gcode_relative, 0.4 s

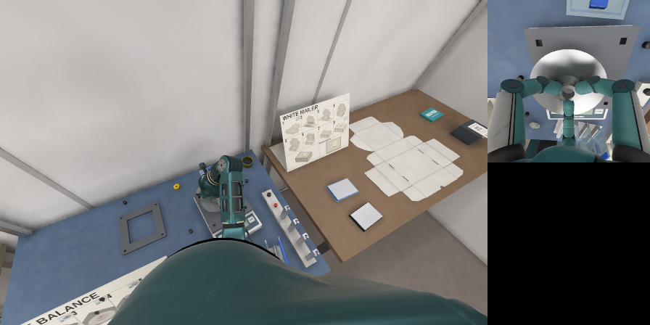R 467 -16 115, 1 2 -100, -30 -95 -2, 24, tips 0 -21 136, 17 10 136, -17 10 135. Base. Camera 100 -22 839, 56 -18 -81, -30 -95 0

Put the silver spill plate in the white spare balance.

G91 G1 X-1.3 Y-17.0 Z-18.2 A0.3 B0.0 C0.5 S9.2
M100 (middle) 0.0 0.4 1.1
